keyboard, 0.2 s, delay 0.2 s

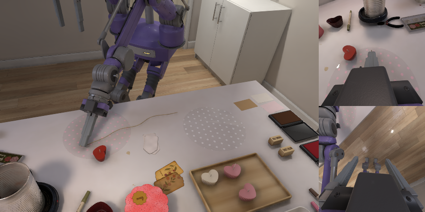R -304 311 815, 0 100 0, -90 0 44, 80. L -217 562 481, -22 60 -77, -96 0 28, 0. Camera 583, 3 64 77, 100 -5 0

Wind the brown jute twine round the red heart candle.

L> a1 s3
